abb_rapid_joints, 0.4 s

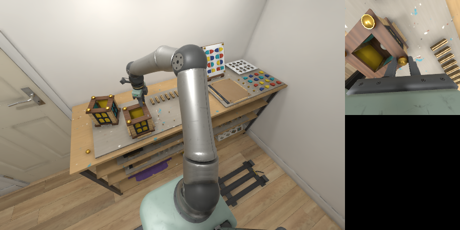R joints 23 40 38 90 -27 60 -34, 605 30 167, 0 0 -100, 84 -55 0, 30. Torso joints 579. Base. Camera 2 116 727, 58 -29 -76, -44 -90 0
MoveAbsJ [22.9,40.1,38.4,89.5,-27.3,60.0,-34.0], vmax, fine, tool0;
g_MoveTo 29.6;
Set_torso [578.9];
Set_base [0.0,0.0,0.0];

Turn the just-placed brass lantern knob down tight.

MoveAbsJ [29.6,44.7,50.3,89.2,-37.0,63.9,-80.1], vmax, fine, tool0;
